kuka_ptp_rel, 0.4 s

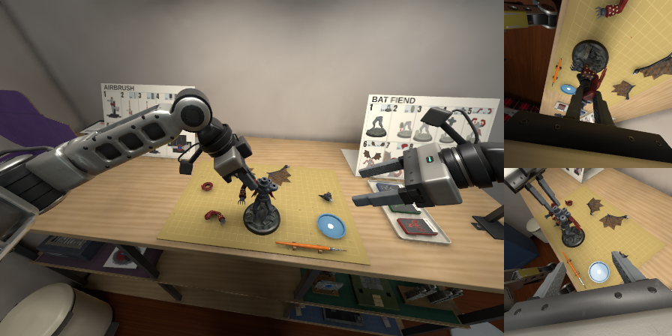R joints -5 76 17 132 101 -65 -19, 370 -233 199, 39 59 -71, 84 -55 0, 85. L joints 74 31 -67 108 86 -79 -7, 421 2 160, 6 -48 -88, 99 17 -2, 20. Torso joints 390. Base. Head 0 40. Camera 125 0 452, 76 0 -65, 0 -100 0

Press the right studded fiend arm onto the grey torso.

R: PTP_REL {A1 0.01, A2 0.02, A3 -0.06, A4 -0.02, A5 -0.01, A6 0.04, A7 -0.02}
L: PTP_REL {A1 -0.14, A2 0.20, A3 -0.04, A4 0.31, A5 -0.32, A6 0.20, A7 -0.03}
L: GRIP(35.1)
